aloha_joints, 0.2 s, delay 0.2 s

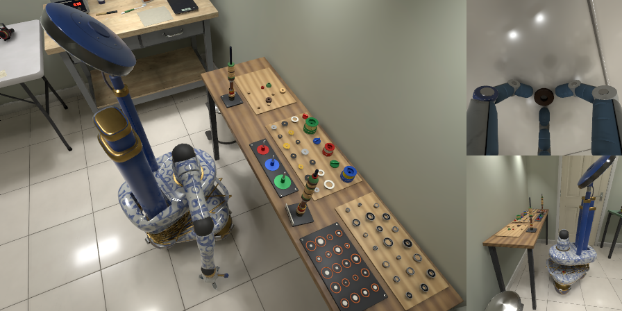R joints 110 105 -7 64 30 13 26, -115 -376 0, 0 1 -100, -96 -28 0, 39, tips 0 -28 133, 24 13 132, -24 14 132. Torso joints 122. Base. Camera -251 -774 1760, 37 46 -81, 77 -63 -1
[1.918, 1.837, -0.117, 1.109, 0.519, 0.231, 0.458, 0.28, 0.000, -0.028, 0.133, 0.024, 0.013, 0.132, -0.024, 0.014, 0.132, 0.122, 0.000, 0.000, 0.000]

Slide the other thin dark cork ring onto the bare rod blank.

[1.917, 1.841, -0.117, 1.104, 0.520, 0.229, 0.460, 0.20, 0.000, -0.020, 0.133, 0.018, 0.010, 0.132, -0.018, 0.011, 0.132, 0.122, 0.000, 0.000, 0.000]
